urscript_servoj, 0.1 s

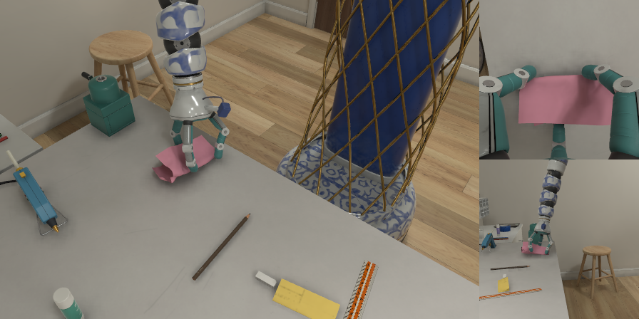R joints 48 29 -36 -17 68 -3 -15, 702 -92 25, 22 30 -93, 87 -49 5, 69, tips 0 -43 147, 37 21 147, -37 21 145. Torso joints 735. Camera 1129 370 618, -56 -46 -69, -64 77 1
servoj([0.8304, 0.5050, -0.6210, -0.2924, 1.1938, -0.0492, -0.2666])
rq_move(130)
set_thumb([0.000, -0.043, 0.147])
set_index([0.037, 0.021, 0.147])
set_middle([-0.037, 0.021, 0.145])
set_torso([0.735])

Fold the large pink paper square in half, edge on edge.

servoj([0.8418, 0.4959, -0.6262, -0.2913, 1.1879, -0.0325, -0.2728])
rq_move(108)
set_thumb([0.000, -0.043, 0.146])
set_index([0.038, 0.021, 0.147])
set_middle([-0.054, 0.030, 0.148])
